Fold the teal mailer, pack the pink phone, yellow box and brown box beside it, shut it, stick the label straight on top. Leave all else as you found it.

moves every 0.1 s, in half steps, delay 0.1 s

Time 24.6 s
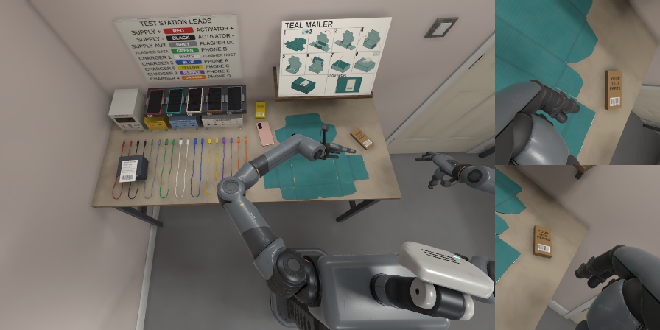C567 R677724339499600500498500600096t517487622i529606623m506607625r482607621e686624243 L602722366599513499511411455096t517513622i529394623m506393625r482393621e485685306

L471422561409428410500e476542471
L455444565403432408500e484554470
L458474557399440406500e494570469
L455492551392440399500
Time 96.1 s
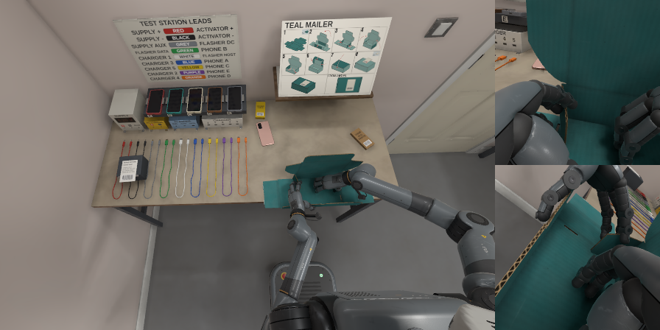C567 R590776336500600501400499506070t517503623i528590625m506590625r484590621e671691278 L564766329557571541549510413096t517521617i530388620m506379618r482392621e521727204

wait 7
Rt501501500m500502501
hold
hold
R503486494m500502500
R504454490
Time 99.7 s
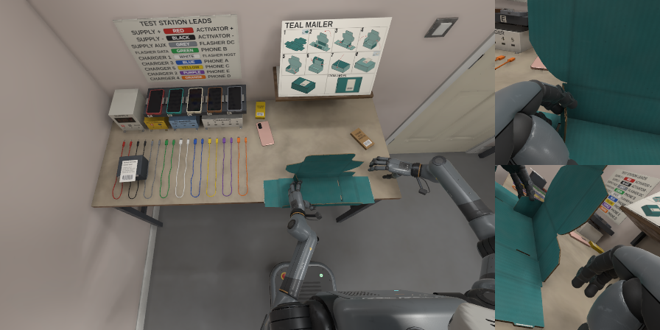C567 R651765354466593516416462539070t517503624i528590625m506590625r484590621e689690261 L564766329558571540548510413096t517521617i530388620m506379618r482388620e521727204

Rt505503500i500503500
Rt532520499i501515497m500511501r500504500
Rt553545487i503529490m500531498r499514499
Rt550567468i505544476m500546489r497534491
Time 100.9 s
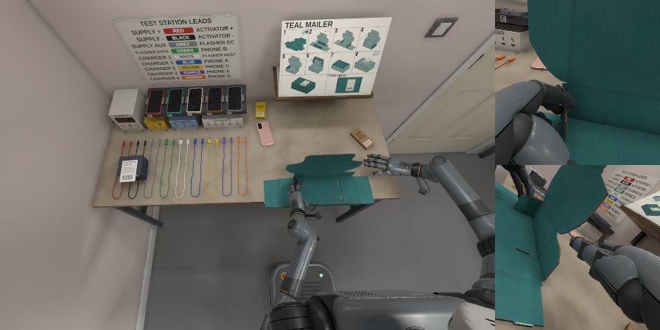C567 R652765354466593516416462539016t561596582i532634605m506621622r480623613e689690261 L564766329558571540548510413096t517521617i530388620m506379618r481388620e521727204

Rt481489506m500464447r503450443
Rt489490501i500496502
Rt497491498i500498501m500500493r500499489
Rt497491495i499494503m500501495r500501494
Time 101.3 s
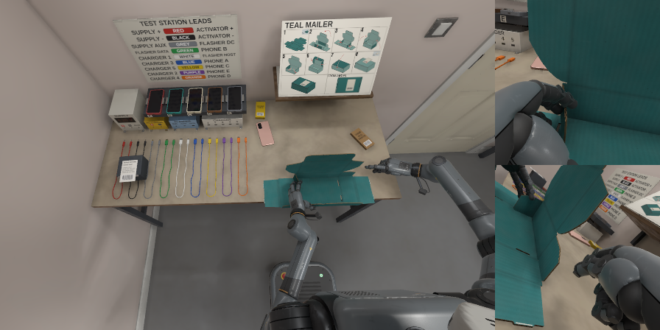C567 R652765354466593516416462539000t539587600i530616618m506539569r487537565e689690261 L564766329558571540548510413096t517521617i530388620m506379618r481388620e521727204

R492516517500502500500
R478546545500504500500t498496500
R451562550
R427558529
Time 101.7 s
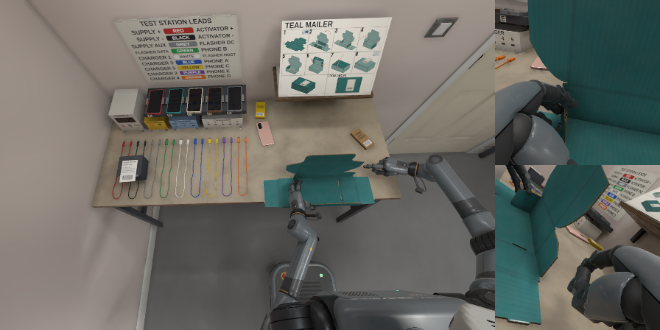C567 R650769358466593516417462541000t536578595i530610621m506540565r487538560e683693266 L565766329558571540548510413096t517521617i530388620m506380618r481388620e521727204

R428542505e468516510
R449524484e501510487
R478512468
R505506452
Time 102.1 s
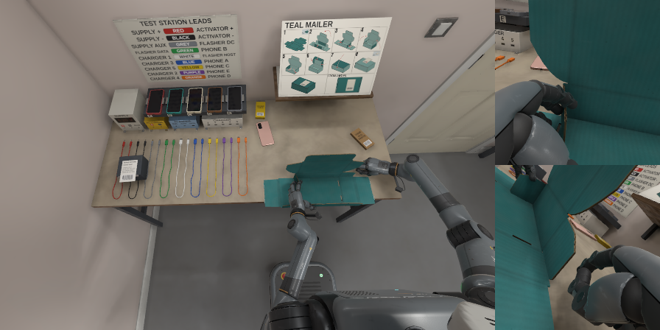C567 R636778360466593516417462541000t535578595i529610621m506540564r487538560e674697271 L564766329558571540548510413096t517521617i530388620m506380619r482388620e521727204

R511502443500502500500
R502500438500504500500
R488502438500504500500
R474502444500504500500e538488456
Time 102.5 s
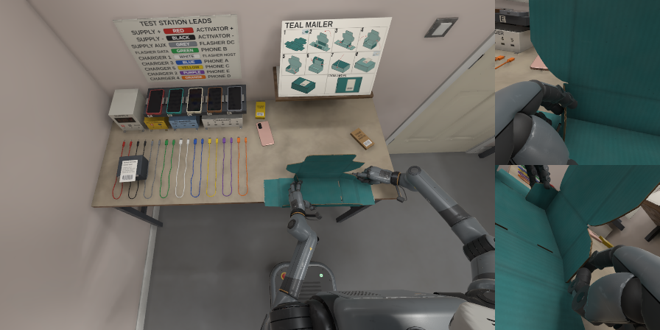C567 R637779348467593517417463542000t535578595i529610621m506540564r487538560e685697259 L565766329558571540548510413096t517521617i530388620m506380619r481388620e521727204

R461502451499506501500i500501500e529486467
R452502461499506501500e518490479
R445502474500508500500e511492491
R440500486501510501500i500502499e504490507
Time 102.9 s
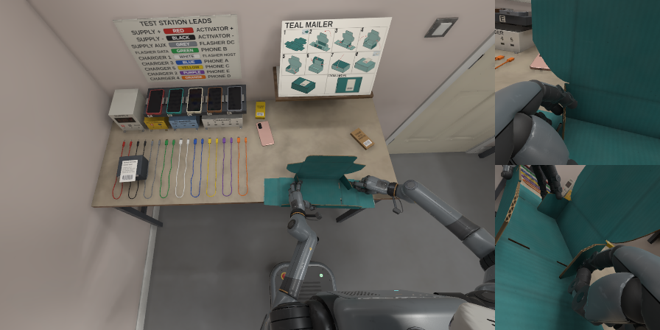C567 R630779338468593518420463546000t535578595i529609621m506540564r487538560e691695251 L565766329558571540548510413096t517521617i530388620m506381619r481388620e521727204

R436500499501510501500e497486523 L500506500
R436500513500512500500
R462500510500510500500i500503498
R508500494500500500500
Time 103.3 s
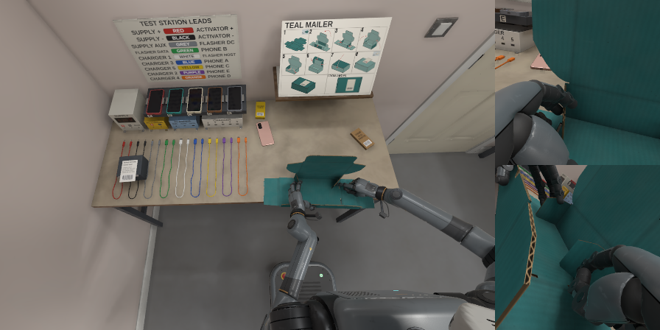C567 R617779337469593521424462553000t535578595i529609621m506540564r487538560e691692256 L564766329558571540548510413096t517521617i530388620m506381619r481388620e521727204

R549502484500490500500
R576500488500486500500i500501500
R585498505500486500500
R582498522500488500500i500499501
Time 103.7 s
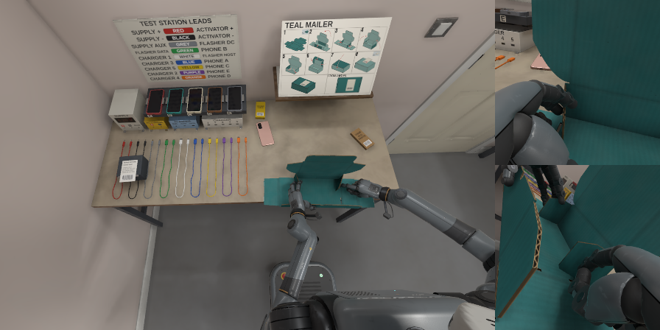C567 R624779335468593520422462549000t535578595i530611620m506540564r487538560e692694249 L564766329558571540548510413096t517521617i530388620m506380619r482388620e521727204

R578484512499490499500e507490499
R575460481499492499500e532464478
R562454449500490500500i500499500e545454457
R537472425500490500500
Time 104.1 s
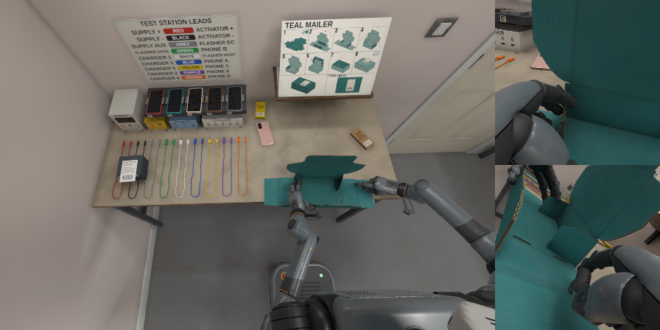C567 R642775336467593518418463543000t535578595i530611620m506540564r487538560e695692246 L564766329558571540548510413096t517521617i530388620m506381619r481388620e521727204

R519494409500490500500
R508510401497488500500
R492524405497488500500
R470536417500488500500e504500467
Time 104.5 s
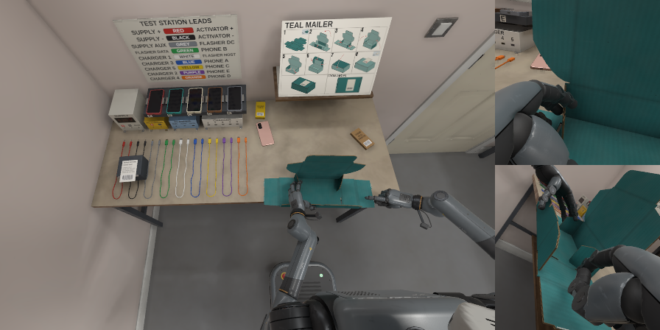C567 R648772317466593515415463537000t535578595i530610620m506540564r487538560e702686234 L564766329558571540548510413096t517521617i530388620m506381619r481388620e521727204

R464534442500492500500
R480518475
hold
hold
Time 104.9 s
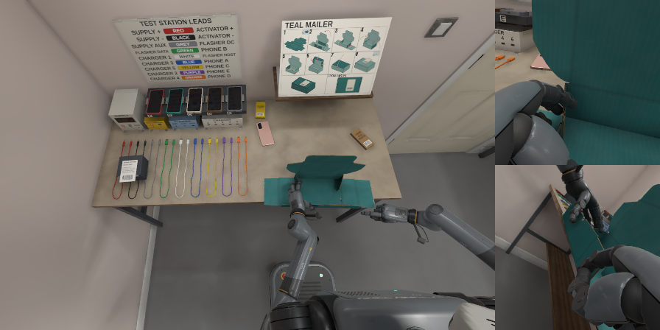C567 R642778304465593514413463532000t535578595i530610620m506540564r487538560e703686228 L564766329558571540548510413096t517521617i530388620m506381619r482388620e521727204

hold
hold
R500500503
R503500503
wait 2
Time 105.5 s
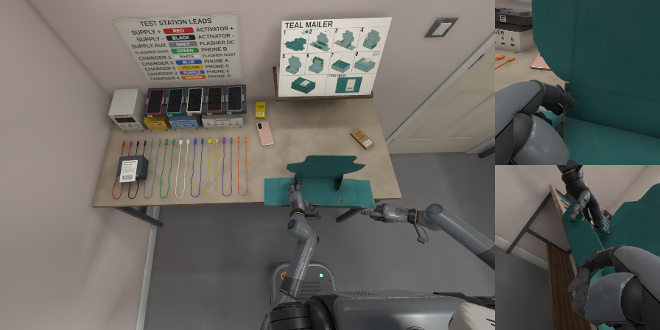C567 R643778304465593513413463532000t535578595i530610620m506540564r487538560e702686229 L564766329558571540548510413096t517521617i530388620m506381619r481388620e521727204

hold
R467506488500506500500
R443512481499512501500
R465510502
R500502534
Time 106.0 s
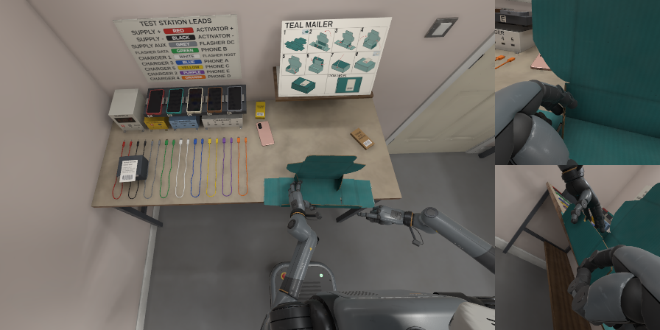C567 R636779302465593514415463536000t535578595i530610620m506540564r487538560e702687227 L564766329558571540548510413096t517521617i530388620m506381619r481388620e521727204

R512498556500494500500e488514538
R509498565500488500500e482518552
R498500565500482500500e475522560
R488498564501478499500
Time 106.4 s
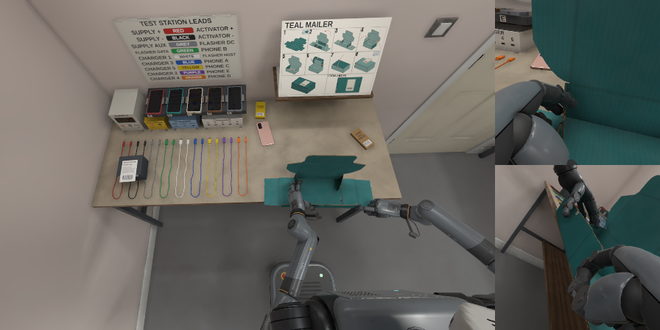C567 R637779312465593513413462533000t535578595i529610620m506540564r487538560e699690235 L564766329558571540548510413096t517521617i530388620m506381619r481388620e521727204

R474498558501478499500
R462498556500478500500i500501500
R455498546500478500500
R448498536499478499500 Lm500508503
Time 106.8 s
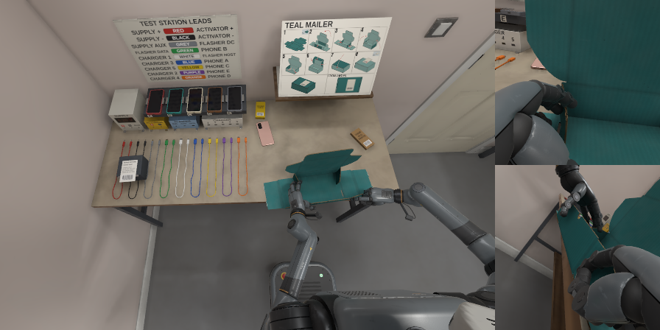C567 R632779324463593507409462518000t535578595i529609621m506540564r487538560e692696248 L564766329557572540548510413096t517521617i530387619m506380618r481388620e521727204

R442500522499476499500i500502499 Li500502501m500510504
R442500510500474497500i500502499 Lm500505502
R448500499501476499500i500501500e471502538 Li500501500
R453500491500478500500 Li500499500
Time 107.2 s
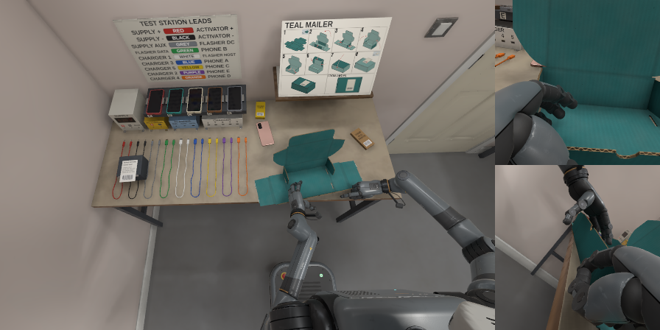C567 R621779329463593500407463500000t535578595i530610620m506540564r487537559e682699260 L565767329558571539548509413096t517521617i530388620m506387621r481388620e521727204

R472500492500486500500
R490500496500494500500i500499500
hold
hold
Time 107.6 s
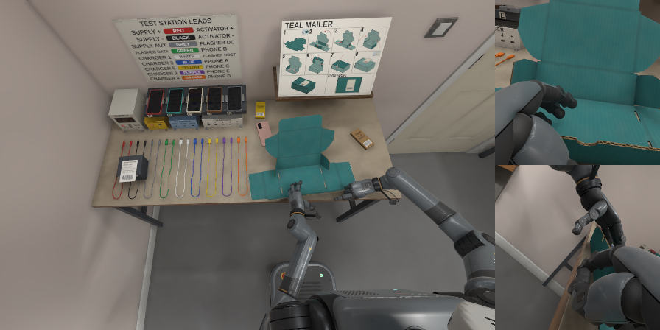C567 R614779328463593496408462490000t535578595i530610621m506540564r487537559e679699264 L564767329558571539548509413096t517521617i530387620m506386621r481388620e520727205

R504498496 L496498499507512507500t500498501i499505502m500503501r501508501e462498507
R507496493 L490494499514524514500t500493505i499510505m500509504r501514501
R508496489 L487492499516528515500t500490505i499512504m500512503r501515501
R511496486 L487492499516528515500t500489505i499511503m500511502r501510500
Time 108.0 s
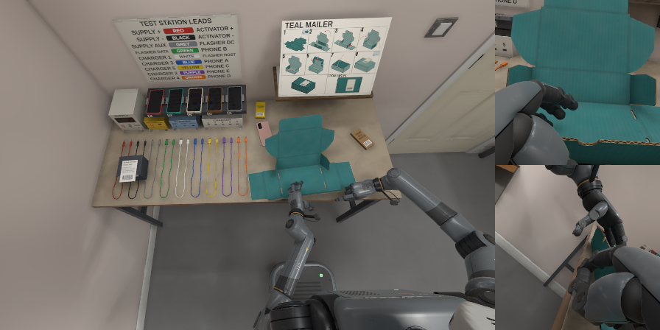C567 R615779327463593496408462490000t535578595i529610621m506540564r487538559e680699263 L564766329558573538539516409096t517519619i529391622m506390622r482396621e513726206

R517496483 L489494497517526517500t500489503i499511501m500510501r501511500
R521496479 L490494499516524515500t500492501i499508499m500512500r501512500
R522494474 L490496499513518515500t500493500m500512500r501513500
R522494474 L489496497510512513500t499490500i499506499m500512500r501512500
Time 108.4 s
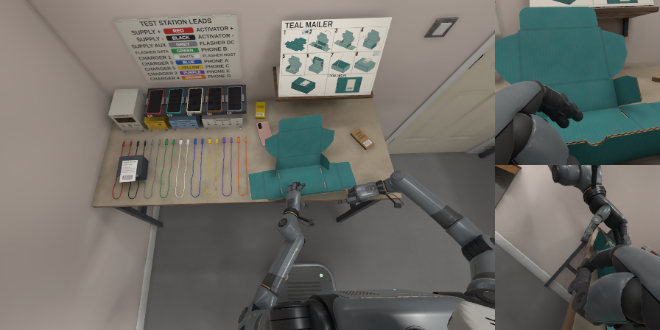C567 R618778323463593496408463490000t535578595i530610621m506540564r487538559e684698260 L561765328556575535519530407082t517505624i528408626m506404625r484411621e502724209

R527496470500502500500 L489498497509506508500t499488500i499510500m500512500r501512500
R531496469500506500500 L490500499506500508500t500488500i499511500m500512500r501511500
R534494466500512500500 L493500499503498508500t500489500i499511500m500512500r500505500
R538494461500516500500 L491498497501498507500t500489500i499511500m500507500r500503500
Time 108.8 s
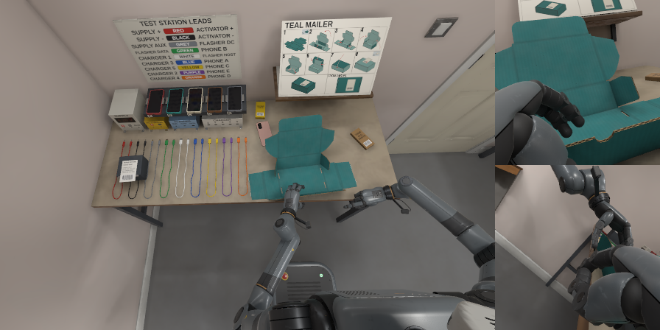C567 R624777317463593497408463492000t535578595i530610621m506540564r487538559e690696253 L559764328551577537511537408057t517492624i527418625m506420625r485426621e500723209

R542496457500522500500e542470443 L491500497500496508500t500489500i499506500m500505500
R545494454499528501500e542464437 L490500499499496510500t500494500m500501500
R549496450499532501500e539462432 L492500500499496510500t501491498i499507498m500505499r500501500
R550496449500532500500 L494500500497496509500t500499500i500503500m500502500
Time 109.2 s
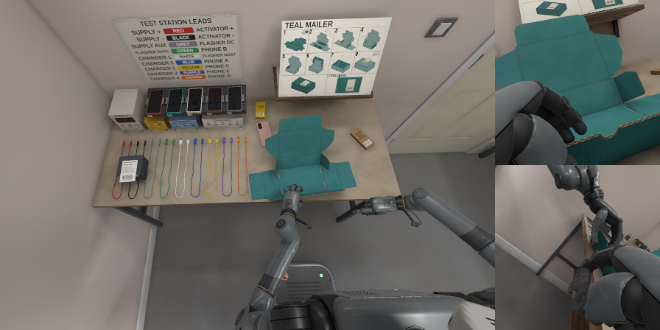C567 R633775309463593503407463507000t535578595i530610621m506540564r487538559e698690241 L557764328545580539511538408036t517480624i526427625m506428625r485429621e500723208

R552496447500534500500 L494502500494496509500t500497500i500502500m500501500
R548496451501532501500 L494502500494496509500t501485497i499508498m500504499
R529498470500520500500 L494502500t500499500i500499500m500499500
R510500490
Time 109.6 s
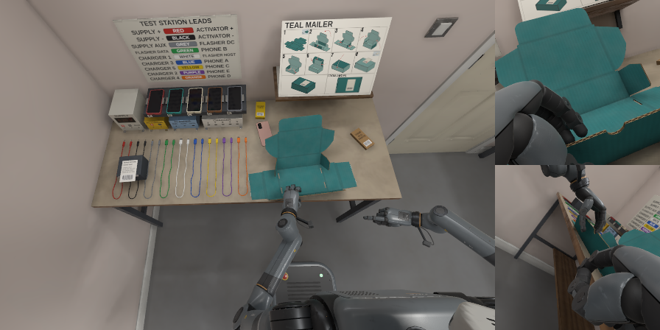C567 R644774298465593512412463530000t535578595i530610621m506540564r487538559e705681225 L555765328539584537511536407025t517474623i525433624m506431624r485430621e499723209

Lm500498501
R500502503500500500500
Lt500499500i500503500m500502500r500502500
L501500499t500496500i500505500m500505500r500505500
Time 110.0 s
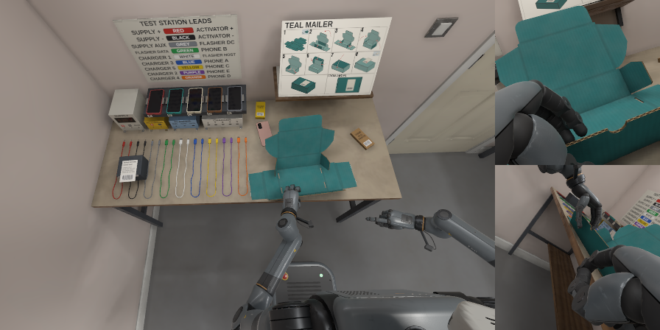C567 R645774297465593513413463533000t535578595i530610621m506540564r487538559e705680224 L555765328538585537511536407030t517476623i526430625m506430625r485430621e499723209

Lm500505500
Lt500496500i500505500m500505500r500505500
Li500505500m500505500r500505500
Lt500497500i500505500m500505500r500505500
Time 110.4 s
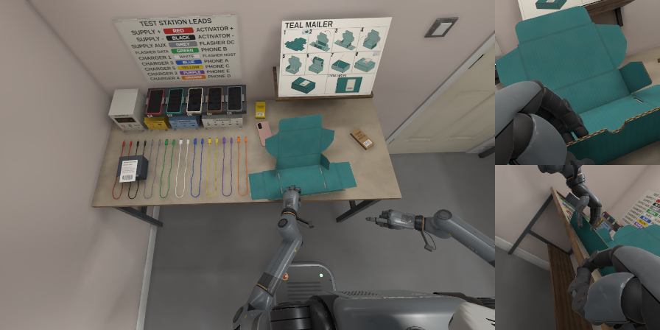C567 R645774297465593513413463533000t535578595i530610621m506540564r487538559e705680224 L555765328538585537511536407020t517472623i525435625m506435625r486435621e499723209

Lt500497500i500505500m500505500r500505500
Lt500497500i500505500m500505500r500505500
Lt500497500i499505500m500505500r500505500
Lt500496500i499506500m500505500r500505500
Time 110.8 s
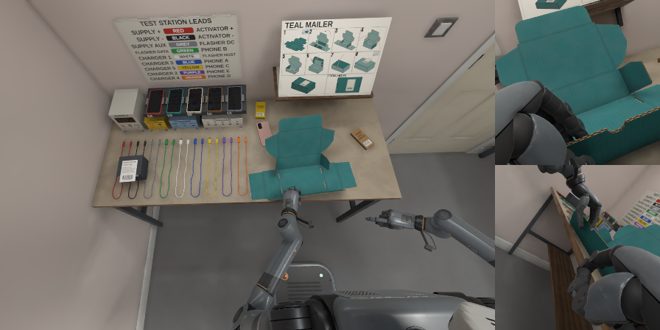C567 R645774297465593513413463533000t535578595i530610621m506540564r487538559e705680224 L555765328538585537511536407011t517469623i525442625m506441625r486441621e499723209

Li499506500m500506500r500505500
Lt500496501r500504500
Lt500496500
Lt500493498i500506498m500502499r500505500
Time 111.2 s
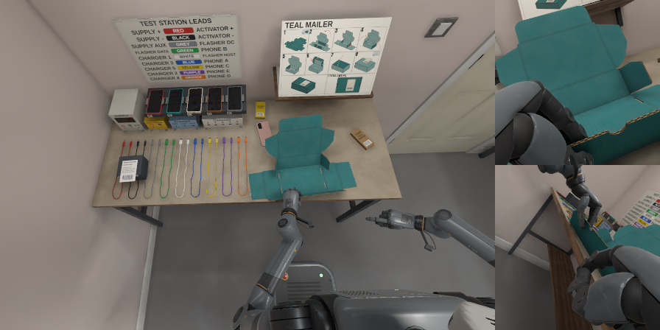C567 R645774297465593513413463533000t535578595i530610621m506540564r487538559e705680224 L555765328538585537511536407001t517466624i524448625m506448625r487447621e499723209

Lt502477490i499514494m500507496
Lt505464481i498522488m500511493r500506497
Lt506461478i498524487m500512493r501508496
Lt507461478i498525487m500513493
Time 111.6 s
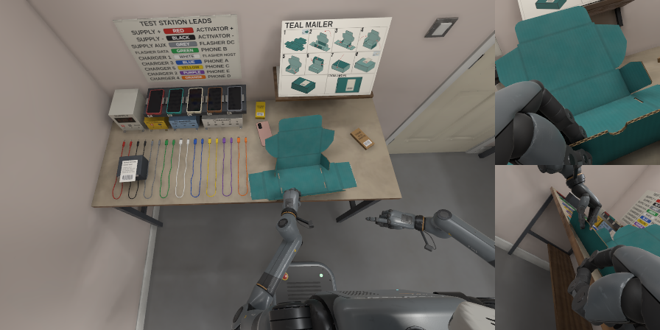C567 R645774297465593513413463533000t535578595i530610621m506540564r487538559e705680224 L555765328538585537511536407000t517463623i524450625m506449624r487449622e499723209

Lr501507497
hold
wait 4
L500500497
hold
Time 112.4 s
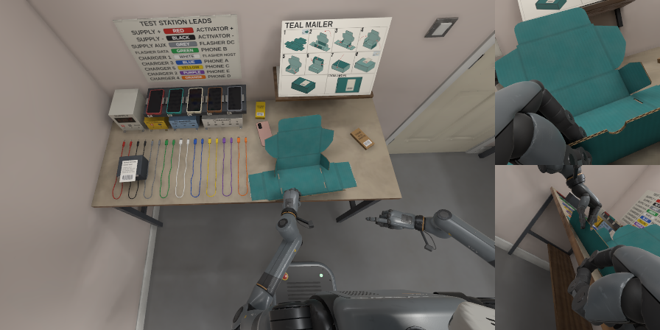C567 R645774297465593513413463533000t535578595i530610621m506540564r487538559e705680224 L555765328538584537511536407000t517463623i524450625m506450624r487450621e499723209

hold
hold
L513500487494502500500e486494506
L527500473489504500500e475490509
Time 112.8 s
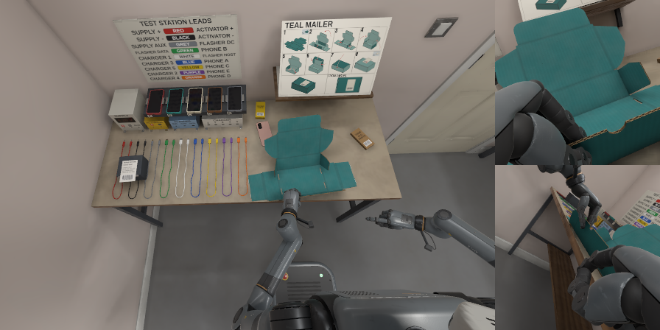C567 R645774297465593513413463533000t535578595i530610621m506540564r487538559e705680224 L555765327538584537511536407000t517463623i524450625m506450624r487450621e499723209

L529500467487506499500
L531498466487506499500
L531498466486508500500t507461477i498526486m500510494
L532498467486508500500
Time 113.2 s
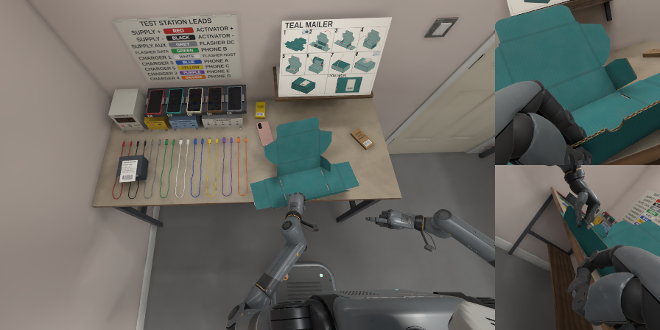C567 R645774297465593513413463533000t535578595i530610621m506540564r487538559e705680224 L561765321540587529508528404000t517463623i524449625m506451624r487452620e494721210

L529500467486508500500
L528498469487508499500
L518498481
L507500493497502500500
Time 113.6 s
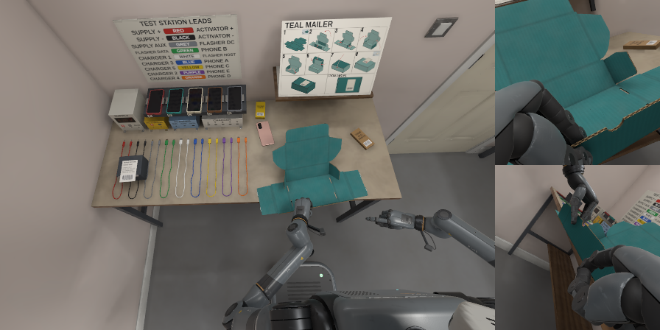C567 R645774297465593513413463533000t535578595i530610621m506540564r487538559e705680224 L568765313542589518503519402000t518463623i524449625m506451624r487453620e492720211

hold
hold
L499500501500504500500
L496500501500508500500
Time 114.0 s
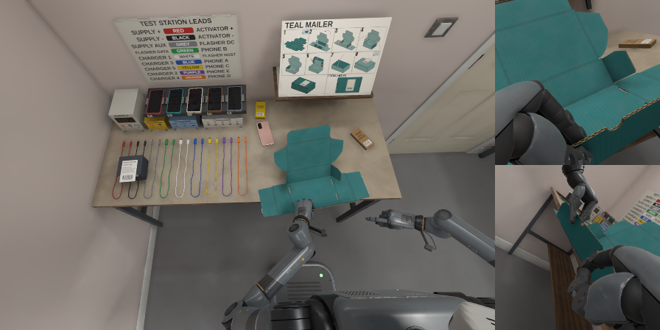C567 R645774297465593513413463533000t535578595i530610621m506540564r487538559e705680224 L569765312542589517502518402000t518463623i524449625m506451624r487453620e491720211

L496500501499510501500
L496500501499510501500
L496500501500510500500
L496500501500510500500
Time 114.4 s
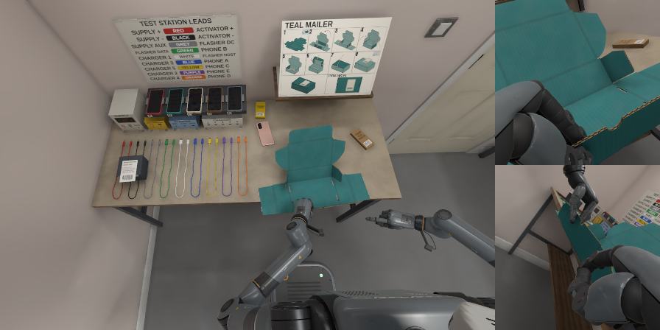C567 R645774297465593513413463533000t535578595i530610621m506540564r487538559e705680224 L568765312543589514496518402000t518463623i524449625m506451624r487453620e488718214

L496500501500510500500m500509495r500502499
L496500501500508500500
hold
L499500499499502501500
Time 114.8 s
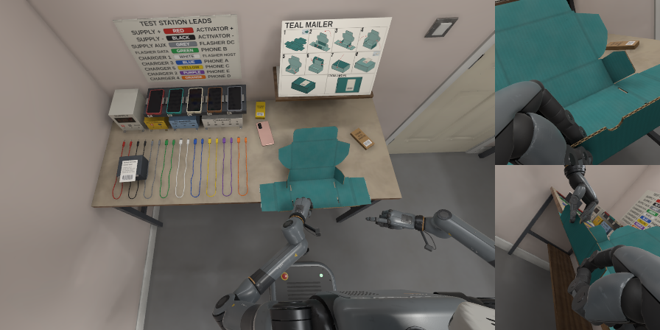C567 R645774297465593513413463533000t535578595i530610621m506540564r487538559e705680224 L567765313544589512489518402000t518463623i524449625m506451624r487453620e484716217

hold
L500500500
Lt504469485i498520490m500507496r500502499
R499500501 L500500500500492503500t501489496i499507497m500502499r500501500
